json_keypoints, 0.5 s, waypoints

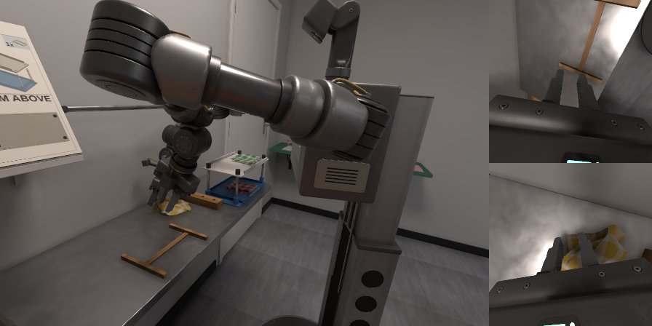R 662 -114 49, 40 2 -91, 16 -99 5, 27. L 485 147 180, 41 -13 -90, -86 27 -43, 24. Base. Camera 216 726 487, 10 -96 -28, -99 -12 7
{"right": {"points": [613.5, -116.8, 158.9, 658.1, -91.0, 48.0, 665.7, -137.0, 50.2]}, "left": {"points": [436.4, 162.3, 288.6, 466.1, 153.1, 170.6, 504.3, 141.1, 189.4]}, "base": [0.0, 0.0, 0.000]}

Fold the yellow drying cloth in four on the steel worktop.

{"right": {"points": [615.3, -117.3, 126.1, 661.5, -92.4, 15.7, 668.5, -138.5, 18.2]}, "left": {"points": [436.3, 162.4, 288.6, 466.0, 153.1, 170.6, 504.2, 141.2, 189.4]}, "base": [0.0, 0.0, 0.001]}
